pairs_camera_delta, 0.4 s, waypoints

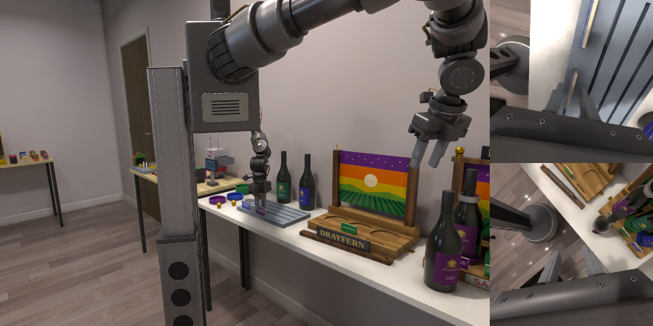R 426 -1 707, -3 86 51, 98 -7 19, 40. L 75 210 1437, 3 98 19, 77 -14 62, 30. Base. Camera 542, -4 -98 -19

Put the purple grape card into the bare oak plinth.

R: position x=+0 y=+0 z=+0 | L: position x=+1 y=+13 z=+3 rotation rx=+0.0 ry=+0.0 rz=-0.1 | base forward=+0 left=+0 turn_left=+0.0
